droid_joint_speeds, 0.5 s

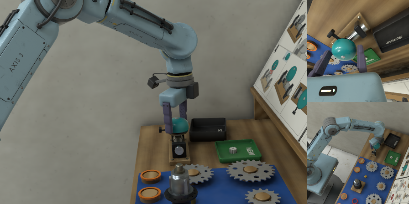R joints -56 42 -21 82 -3 70 42, 482 409 82, 0 0 -100, 49 87 0, 69. Torso joints 437. Camera 440 -597 440, -3 96 -29, 100 0 -8

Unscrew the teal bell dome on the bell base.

[-0.23, 0.09, -0.59, 0.08, 0.42, 0.11, 1.72, 0.04, 0.000]
